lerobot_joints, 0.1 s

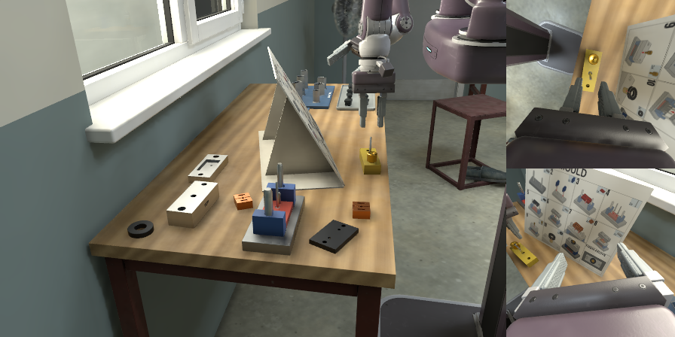R joints 50 35 44 117 -84 -65 144, 348 -224 200, 68 59 -44, 73 -62 30, 94. L joints -45 30 38 108 -28 11 -8, 261 12 114, -2 14 -99, 99 14 0, 31. Torso joints 839. Base. Camera 261 1078 471, 26 -87 -41, -97 -26 -6
{"right_j1.pos": 50.5, "right_j2.pos": 34.6, "right_j3.pos": 44.2, "right_j4.pos": 116.7, "right_j5.pos": -83.9, "right_j6.pos": -64.6, "right_j7.pos": 143.5, "right_grip.pos": 100, "left_j1.pos": -45.5, "left_j2.pos": 30.4, "left_j3.pos": 38.4, "left_j4.pos": 108.1, "left_j5.pos": -28.0, "left_j6.pos": 10.9, "left_j7.pos": -8.5, "left_grip.pos": 33, "t1.pos": 838.8, "forward.pos": 0.0, "left.pos": 0.0, "turn_left.pos": 0.0}

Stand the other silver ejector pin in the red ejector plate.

{"right_j1.pos": 50.5, "right_j2.pos": 34.6, "right_j3.pos": 44.3, "right_j4.pos": 116.7, "right_j5.pos": -83.9, "right_j6.pos": -64.6, "right_j7.pos": 143.5, "right_grip.pos": 100, "left_j1.pos": -45.4, "left_j2.pos": 30.7, "left_j3.pos": 38.0, "left_j4.pos": 108.4, "left_j5.pos": -27.4, "left_j6.pos": 10.4, "left_j7.pos": -9.2, "left_grip.pos": 33, "t1.pos": 838.8, "forward.pos": 0.0, "left.pos": -0.1, "turn_left.pos": 0.0}
